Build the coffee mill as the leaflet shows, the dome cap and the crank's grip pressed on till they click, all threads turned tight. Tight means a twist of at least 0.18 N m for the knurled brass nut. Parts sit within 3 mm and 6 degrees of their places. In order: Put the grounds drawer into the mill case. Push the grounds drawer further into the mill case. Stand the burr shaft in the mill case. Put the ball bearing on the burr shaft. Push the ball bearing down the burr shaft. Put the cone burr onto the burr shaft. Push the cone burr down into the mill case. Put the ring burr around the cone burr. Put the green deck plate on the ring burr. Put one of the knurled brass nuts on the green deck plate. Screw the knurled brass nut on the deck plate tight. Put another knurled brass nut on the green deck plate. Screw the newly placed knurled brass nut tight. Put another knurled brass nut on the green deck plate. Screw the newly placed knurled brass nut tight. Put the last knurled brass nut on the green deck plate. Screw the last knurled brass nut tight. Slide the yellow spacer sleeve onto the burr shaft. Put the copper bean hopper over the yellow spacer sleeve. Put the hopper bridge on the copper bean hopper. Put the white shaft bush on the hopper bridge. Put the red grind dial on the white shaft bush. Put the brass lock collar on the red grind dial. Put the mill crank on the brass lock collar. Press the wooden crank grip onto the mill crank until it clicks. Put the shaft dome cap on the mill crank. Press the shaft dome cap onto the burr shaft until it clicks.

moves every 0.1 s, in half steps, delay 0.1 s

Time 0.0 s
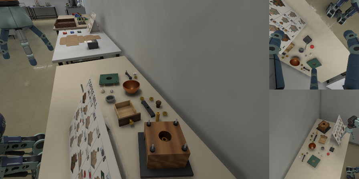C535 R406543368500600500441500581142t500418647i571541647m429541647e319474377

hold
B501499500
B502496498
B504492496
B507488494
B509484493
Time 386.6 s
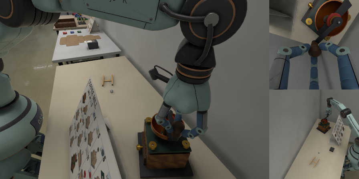C535 R526568306500600504598499521025t500481645i519511646m481511645e444500332

Rt500513494i481490490m518492491
Rt500512495i482491491m517492492
R502502499i483491491m516492492
R504506499
R502508501t500511495m516493493
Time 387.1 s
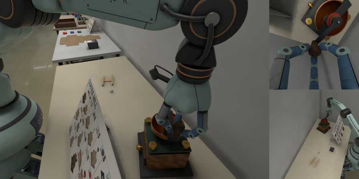C535 R526568306500600504598499521026t500481646i519511646m481511645e444500332

R502506501t500509497i487493494m512494495
R502504499t500503499i495498498m504498498
Rt500499500i501501500m499500500
Rt500497500i503502500m498501500
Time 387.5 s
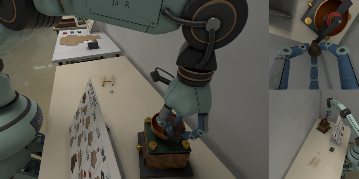C535 R526569306500600504598499521027t500480646i520511646m480511646e444501332

Rt500495500i504502500m496502500
Rt500490500i507504500m492505500
Rt500492500i505503500m494504500
Rm497502500
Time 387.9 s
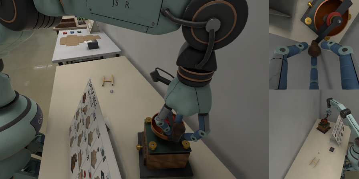C535 R526569306500600504598499521041t500472646i525514646m475515646e444501332

R500498500
R500484500
R497466503
R486450510
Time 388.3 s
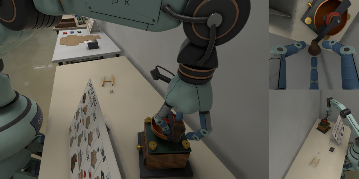C535 R527567306500600504598499521046t500469646i527515646m473516646e444501332

R473446520
R456454544498500501500
R443470569t500504500i496498500m503498500
R439488584500498500500
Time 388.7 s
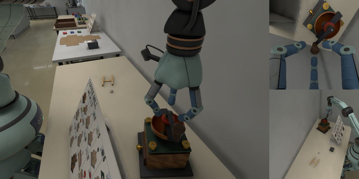C535 R519557313500600504598499521046t500469646i527515646m473516646e438489336

R442502588
R447512590t500502500i497499500m502499500
R449518590499500502500t500505498i493496497m507496498
R449522592499498502500t500501500i498499500m501499500
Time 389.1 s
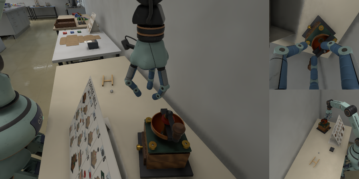C535 R507557332501600503598499522037t500474646i522513646m476514646e426473348

R450526594t500499501i502501501m499500501
R453528590
R454532592500498500500m499501501
R458534591
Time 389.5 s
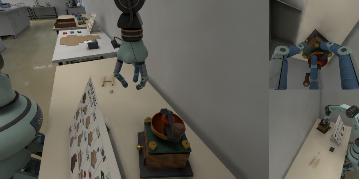C535 R496563353500600502597499523036t500474647i522513647m477513646e417466357

R459536589
R458538587501498502500
R457540589
R459542589500498500500
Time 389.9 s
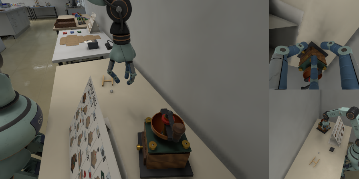C535 R487572372500600501597500525037t500474647i523513647m477513647e413463364

R460544586
R461548588
R462548586501498502500
R464550583
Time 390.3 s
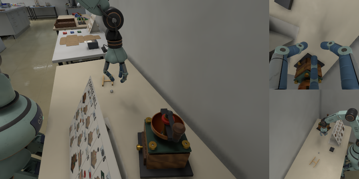C535 R478581391500600501597500525037t500474647i523513647m477513647e412464371

R464554583500498500500
R465556581
R465560581
R466562578500498500500
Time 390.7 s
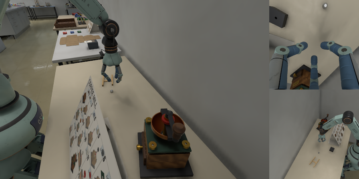C535 R470593409500600500596500527037t500474647i523513647m477513647e415468380

R468566576
R471570571
R471576567
R477572557
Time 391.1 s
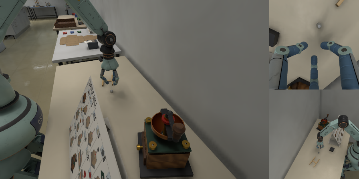C535 R463608425500600499596501527037t500474647i523513647m477513647e419476392

R481568543
R489552526
R493538512
R497520503
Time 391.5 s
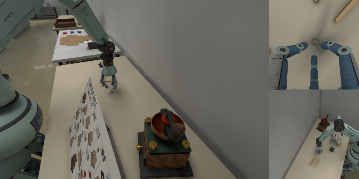C535 R460621434500600499596500527037t500474647i523513647m477513647e423486401

R498506501500498500500
hold
hold
R502516499
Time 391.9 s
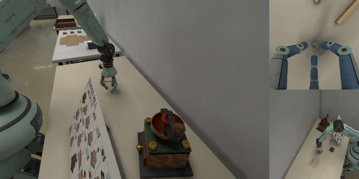C535 R459623434500600499596500528037t500474647i523513647m477513647e424488402

R503534497
R501536498
R500526500t500506500i495497500m504497500
R500514500
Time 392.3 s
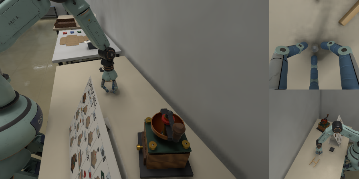C535 R459629433500600499596501528036t500474647i523513647m477513647e426491403

R500506500t500506500i495497500m505497500
R500502500t500506500i495497500m505497500
Rt500506500i495497500m505498500
Rt500506500i495497500m505497500
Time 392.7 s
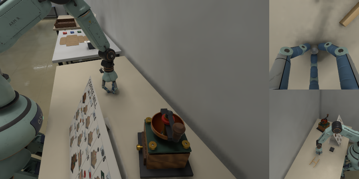C535 R460630434500600500596500528022t500482647i517509647m483510647e427493404

Rt500506500i495497500m505497500
Rt500502499i498499499m502499499
Rt500507496i491495495m509495495
Rt500513493i483490490m516491490
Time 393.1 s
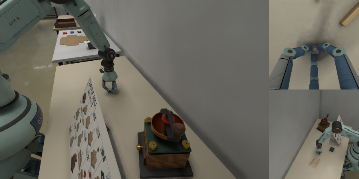C535 R460630434500600500596500528016t500485647i515508647m485509647e427493404

Rt500517491i479488487m520488487
R500498500
R501480498
R504458493
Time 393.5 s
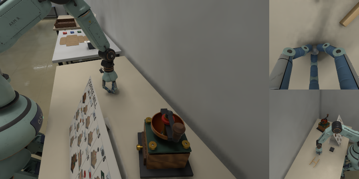C535 R459630433500600499596501528013t500487646i513508646m486508646e427493404

R516438475m520489488
R529428456
R538428443
R542432436500498500500
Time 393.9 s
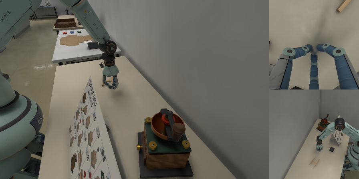C535 R464616427500600500596500528013t500487646i513508646m486508646e424484397

R543434431
R544436429
R545438427
R546442428498498501500
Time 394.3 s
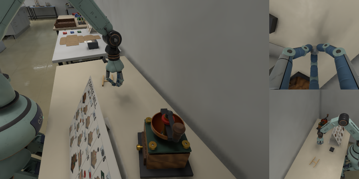C535 R473602412500600500596500529013t500487646i513508646m486508646e422475386

R548442428
R546444428500498500500
R545446427
R545446425
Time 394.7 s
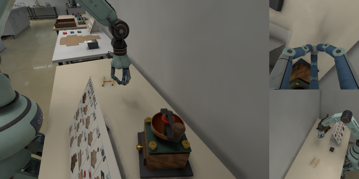C535 R484589396500600501595500531013t500487646i513508646m486508646e421471376

R545446427498498501500
R547446426
R549448424500498500500
R547452424
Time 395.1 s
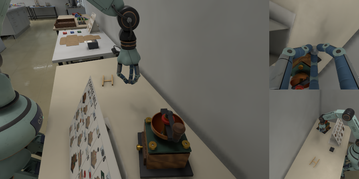C535 R494578380499600501595500532013t500487646i513508646m486508646e421469369

R548452422
R550454421498498499500
R551458419
R551460417500498500500
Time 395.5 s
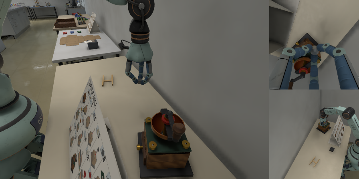C535 R505567362500600500594500533013t500487646i513508646m486508646e424471362

R550464419
R551468417
R551478417
R551488417
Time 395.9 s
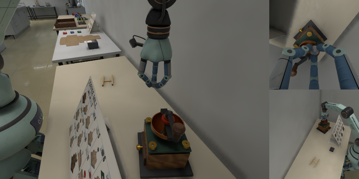C535 R516560344499600501594500533013t500487646i513508646m486508646e431477354

R547504424499498498500t500515492i481487487m520490488
R538520437
R524528460
R511526482
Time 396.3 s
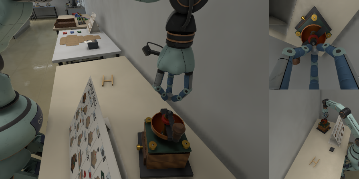C535 R525561329500600501594500534013t500487646i514507646m487508646e440489346

R504516493
hold
hold
hold
R501512502498500501500
